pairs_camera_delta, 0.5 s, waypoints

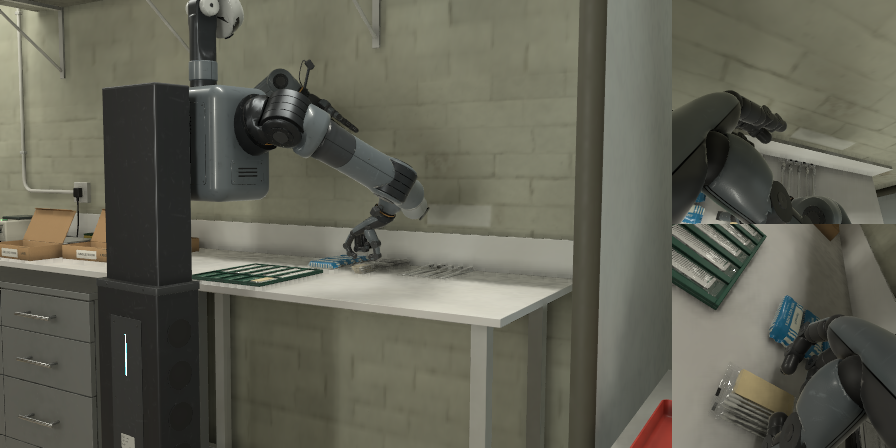R 80 101 2119, 2 99 14, -74 -8 67, 22, tips 18 20 107, 26 73 109, 6 44 75, -13 40 67. L 26 -282 2113, 71 54 -44, -35 -27 -90, 96, tips 17 13 122, 29 -106 123, 6 -107 125, -18 -107 121. Base. Camera 308, 0 -100 -8

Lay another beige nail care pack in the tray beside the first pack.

R: position x=-1 y=+19 z=-1 rotation rx=-5.3 ry=-0.7 rz=+1.6 grip=+1 thumb thumb_x=+0 thumb_y=-1 thumb_z=+0 index index_x=+0 index_y=+0 index_z=+0 middle middle_x=+0 middle_y=+0 middle_z=+0 ring ring_x=+0 ring_y=+0 ring_z=-1 | L: position x=+0 y=+0 z=+0 | base forward=+0 left=+0 turn_left=+0.0
